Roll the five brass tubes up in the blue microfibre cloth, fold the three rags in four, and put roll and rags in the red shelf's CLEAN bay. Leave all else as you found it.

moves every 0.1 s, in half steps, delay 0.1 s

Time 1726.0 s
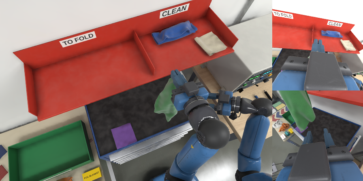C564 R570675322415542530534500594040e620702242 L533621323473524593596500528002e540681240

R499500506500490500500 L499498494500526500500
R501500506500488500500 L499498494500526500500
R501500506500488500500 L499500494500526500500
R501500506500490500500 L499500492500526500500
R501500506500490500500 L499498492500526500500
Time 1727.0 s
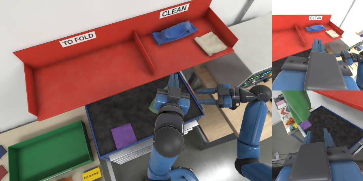C564 R570675325410542512513500599040e621698253 L532621320521524595598500479002e521683240

R498500504500490500500 L499498492500526500500
R496502504500490500500 L499498494500526500500
R496502504500488500500 L499500494500526500500
R496500504500488500500 L499500494500526500500
R496500502500488500500 L499498494500526500500
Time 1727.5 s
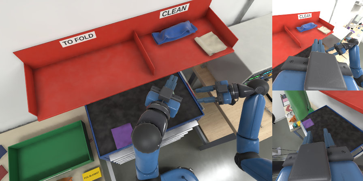C564 R569676327409542502502500600040e621696259 L532621318543524587589500455002e512682240

R496500504500488500500 L501498492500526500500
R494500505500490500500 L501500492500526500500
R494500503500490500500 L499500492500526500500
R496500502500488500500 L499498492500526500500
R496500502500488498500 L499500492500526500500
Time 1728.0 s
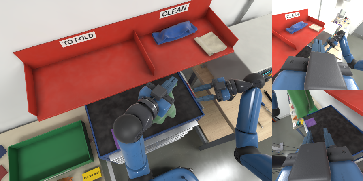C564 R568676328409541492491500600040e621694264 L532621316564524573576500434002e505680241

R496500504500488500500 L499500492500526500500
R496500504500490500500 L497500492500524500500
R496500504500490500500 L499500492500524500500
R498500502500490500500 L499498492500520500500
R498500500500492500500 L499498494500516500500
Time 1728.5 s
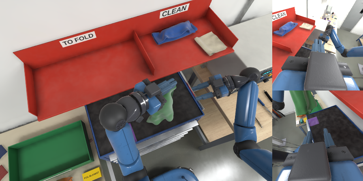C564 R567676329411542482481500598040e620691269 L532621314579524556558500419002e499677243

hold
L500500498
hold
hold
R500500500
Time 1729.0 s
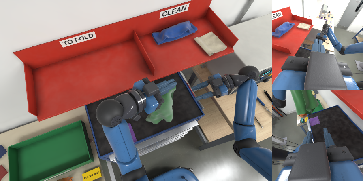C564 R567676329411542480478500598040e620690271 L532621313582524552554500416002e498676244

hold
hold
hold
hold
hold
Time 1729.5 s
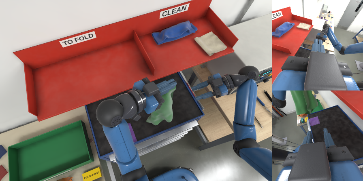C564 R567676329411542480478500598040e620690271 L532621313582524552554500416002e498676244

hold
hold
hold
hold
hold
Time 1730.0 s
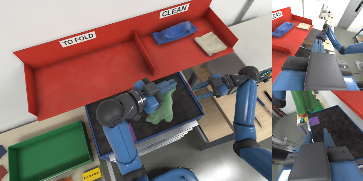C564 R567676329411542480478500598040e620690271 L532621313582524552554500416002e498676244

hold
hold
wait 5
R490496495
R477492488500498502500
R466488481500496502500
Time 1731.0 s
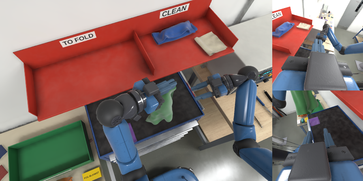C564 R565676328411542480478500598040e619691271 L532621313582524552554500416002e498676244

R458486480500494502500
R454486478498494504500
R456486478498494504500
R464490481500496504500
R473492488500496504500
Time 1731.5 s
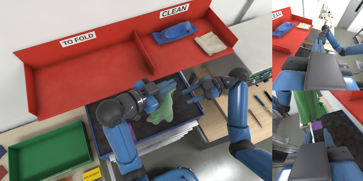C564 R553672322411539475473500596040e615691270 L532621313582524552554500416002e498676244

R487494493
hold
R500500500
hold
hold
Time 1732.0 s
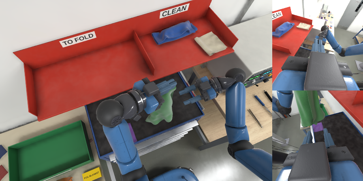C564 R551671321411538474471499596040e613691269 L532621313582524552554500416002e498676244

hold
hold
hold
R494500497498496500488
R483500491498492502500
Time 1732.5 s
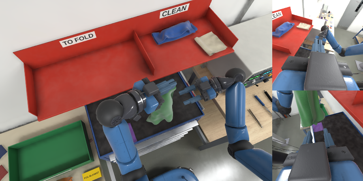C564 R550671321411537473471500596040e613691269 L532621313582524552554500416002e498676244

R473502488498490502500
R467502487498488502500
R465502485498486504500
R465502485500488504500
R467504485500494502500
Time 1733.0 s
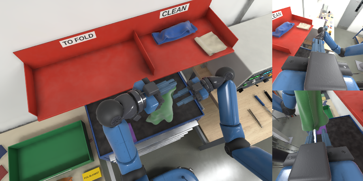C564 R542672318414534463460500592028e610690271 L532621313582524552554500416002e498676244

R469506485500498500500
R475506486
R481502490
R490502495
hold
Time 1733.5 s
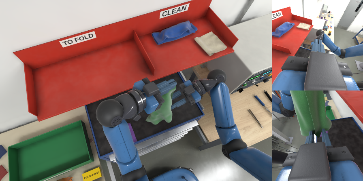C564 R535673315414534461459500591028e606690270 L532621313582524552554500416002e498676244

R500500500
hold
hold
hold
hold
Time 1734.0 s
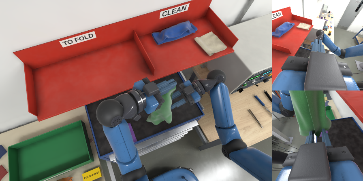C564 R535674315414534461459500591028e606690270 L532621313582524552554500416002e498676244

hold
hold
hold
hold
hold
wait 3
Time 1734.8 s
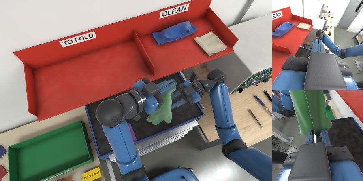C564 R535674315414534461459500591028e606690270 L532621313582524552554500416002e498676244

hold
hold
hold
R500500500500500500472
hold
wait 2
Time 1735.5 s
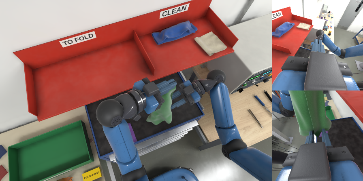C564 R535674315414534461459500591028e606690270 L532621313582524552554500416002e498676244

hold
hold
hold
hold
hold
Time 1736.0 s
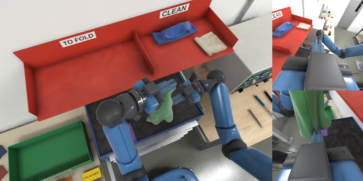C564 R535674315414534461459500591002e606690270 L532621313582524552554500416002e498676244

hold
hold
hold
hold
hold
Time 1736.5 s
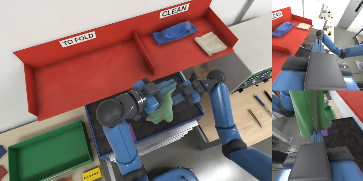C564 R535674315414534461459500591002e606690270 L532621313582524552554500416002e498676244

hold
R510490503500504500500 L498498500500496500500
R523482510500510500500 L494498503500488500500
R536476517500514500500 L492500505498480500500
R546470520500518500500 L492500505498476500500
R548466520500520500500 L492498505500476502500
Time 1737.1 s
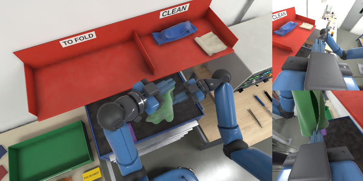C564 R539670317412534467465500594002e608690270 L530621314577524559561500421002e499677243

R544466520500520502500 L490500505500476502500
R536464521500522502500 L490500505500476500500
R530462519500524502500 L492500503500478500500
R526460518500524502500 L492500503500480500500
R526460518500524502500 L492500503500480500500
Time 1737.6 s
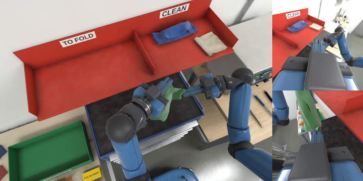C564 R551661323407534486485500599002e614691269 L528621315561525575577500437002e502680241

R526458516500526502500 L494500503500480500500
R526458516500526502500 L494500501500480500500
R526460516500524502500 L494500501500480500500
R524462518500524504500 L494502503500480500500
R519468514500520502500 L494502503500482500500
